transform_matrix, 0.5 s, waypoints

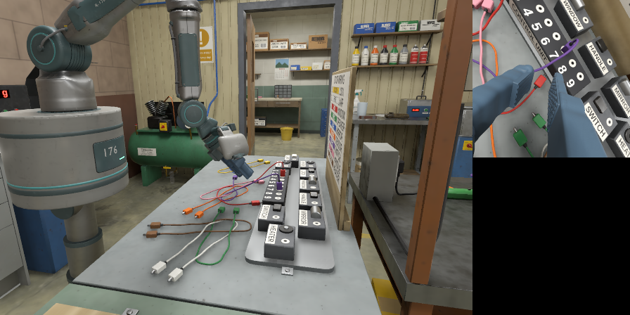R 578 68 969, 57 30 -77, 66 -72 20, 25. Base. Camera 735 -749 1237, -22 94 -25, 97 22 -2
matrix: 0.495 0.660 0.566 0.578 0.618 -0.725 0.305 0.068 0.611 0.199 -0.766 0.969; gripper: 0.025
base: 0.000 0.000 0.000

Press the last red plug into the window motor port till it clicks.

matrix: 0.530 0.393 0.751 0.561 0.225 -0.919 0.322 0.044 0.818 -0.001 -0.576 0.919
base: 0.001 0.000 0.000
